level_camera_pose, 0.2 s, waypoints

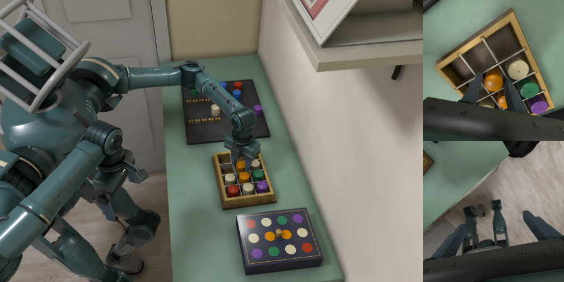R -232 772 566, 0 100 0, -30 0 -95, 110. L 87 991 857, 0 100 0, 81 0 -58, 42. Base. Camera 1865, -1 71 70, 100 1 0
R442693391500600500470500405110 L522748464500600500581500442042 B500500500

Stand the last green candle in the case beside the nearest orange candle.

L522745464500600500581500442042
